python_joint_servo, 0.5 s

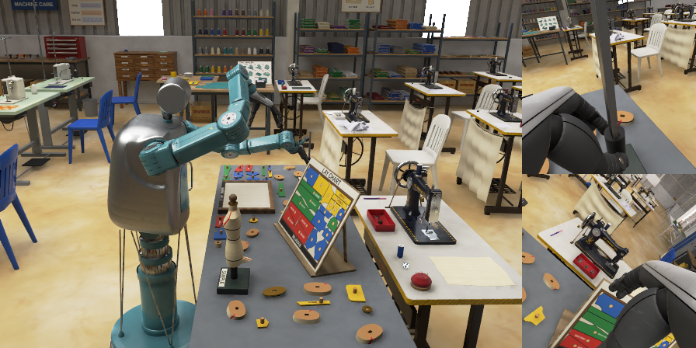R joints 121 6 -61 88 71 -115 74, 473 8 427, 0 0 -100, 100 0 0, 96, tips 15 -12 123, 21 106 124, 4 106 125. L joints 67 29 -35 62 1 -82 111, 718 438 127, 57 2 -82, -2 -100 -3, 10, tips 16 -30 124, 16 -64 126, 6 -45 62. Torso joints 257. Base. Camera 409 -1819 854, 3 94 -33, 100 -3 1
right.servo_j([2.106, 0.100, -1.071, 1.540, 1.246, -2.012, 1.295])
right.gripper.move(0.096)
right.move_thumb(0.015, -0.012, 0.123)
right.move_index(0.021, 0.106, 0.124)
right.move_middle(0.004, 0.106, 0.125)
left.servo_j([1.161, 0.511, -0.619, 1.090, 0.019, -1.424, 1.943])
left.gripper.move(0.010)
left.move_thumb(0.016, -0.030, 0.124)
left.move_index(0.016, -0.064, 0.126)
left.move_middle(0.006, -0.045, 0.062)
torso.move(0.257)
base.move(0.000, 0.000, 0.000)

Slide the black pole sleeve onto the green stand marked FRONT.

right.servo_j([2.105, 0.100, -1.072, 1.541, 1.245, -2.012, 1.296])
left.servo_j([1.094, 0.479, -0.651, 0.979, -0.020, -1.284, 2.031])
left.gripper.move(0.000)
left.move_thumb(0.016, -0.041, 0.121)
left.move_index(0.017, -0.053, 0.123)
